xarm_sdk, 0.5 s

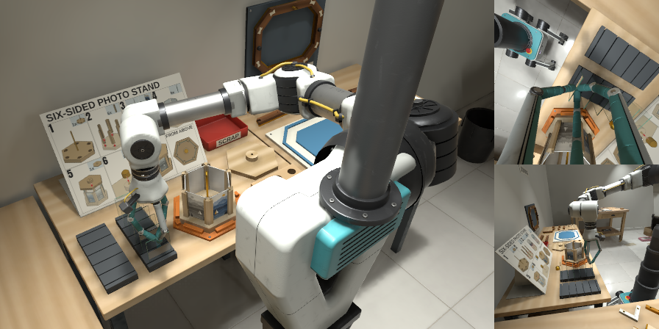R 466 29 96, -3 0 -100, 100 -5 -3, 2, tips 0 -8 200, 7 4 200, -5 4 200. Camera -220 324 937, 59 -49 -64, -62 -78 3
arm.set_servo_cartesian([465.7, 28.7, 96.0, -178.5, 0.0, 87.3])
arm.set_gripper_position(12)
arm.move_thumb(0.0, -8.4, 200.1)
arm.move_index(6.6, 4.3, 200.1)
arm.move_middle(-5.1, 3.9, 200.3)

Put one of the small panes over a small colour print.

arm.set_servo_cartesian([465.6, 28.5, 125.5, -178.5, 0.0, 87.3])
arm.set_gripper_position(93)
arm.move_thumb(0.0, 12.5, 192.6)
arm.move_index(-15.9, -8.9, 189.6)
arm.move_middle(15.1, -8.9, 189.3)
